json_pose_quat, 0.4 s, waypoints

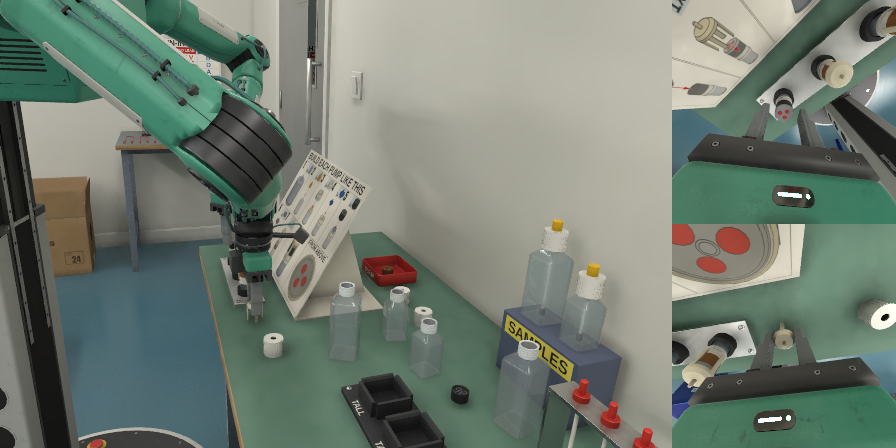R 368 -9 811, 0 -1 -100, 29 -96 0, 30. L 292 246 860, 0 -1 -100, -56 -83 1, 42. Base. Camera 480 -916 1280, 4 95 -31, 100 -4 3
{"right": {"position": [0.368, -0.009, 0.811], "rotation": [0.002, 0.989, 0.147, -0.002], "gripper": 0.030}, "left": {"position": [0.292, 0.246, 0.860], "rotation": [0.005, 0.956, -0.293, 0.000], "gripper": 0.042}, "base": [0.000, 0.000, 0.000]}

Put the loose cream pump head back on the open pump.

{"right": {"position": [0.365, 0.005, 0.872], "rotation": [0.002, 0.989, 0.146, -0.002], "gripper": 0.020}, "left": {"position": [0.289, 0.247, 0.880], "rotation": [0.004, 0.960, -0.278, 0.024]}}
